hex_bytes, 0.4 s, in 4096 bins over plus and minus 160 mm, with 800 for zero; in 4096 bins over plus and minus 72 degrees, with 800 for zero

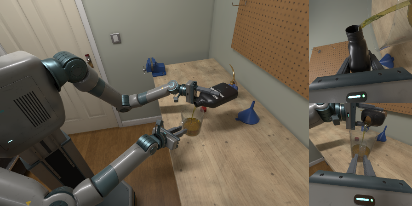R 78 639 568, 64 42 64, 71 0 -70, 21. L 268 531 666, 82 -1 -58, 3 100 3, 56. Camera 718, -7 62 78, 99 11 0

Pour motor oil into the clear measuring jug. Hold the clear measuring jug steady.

800800800800800800FF0800800800800800800A49
